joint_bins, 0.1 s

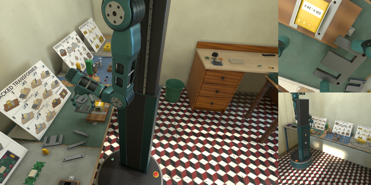R joints 96 -3 106 -38 -89 -111, -17 -292 919, 0 0 -100, 98 19 0, 105, tips 0 -70 152, 49 28 153, -49 28 153. Torso joints 835. Base. Camera 578 211 1573, -76 -23 -61, -32 95 4

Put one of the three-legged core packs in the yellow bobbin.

136 121 135 131 133 121 156 128 128 128 128 128 128 128 128 128 128 128 128 128
